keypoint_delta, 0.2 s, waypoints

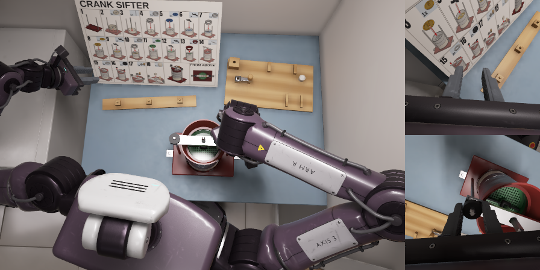R 75 890 206, 0 100 0, -91 0 -41, 29. L -349 984 436, 52 78 36, 57 0 -82, 29. Base. Camera 1109, 0 97 24, 100 0 0

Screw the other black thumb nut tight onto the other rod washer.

R501500498494501480504501517 L500500499500499500499499500 B500500500
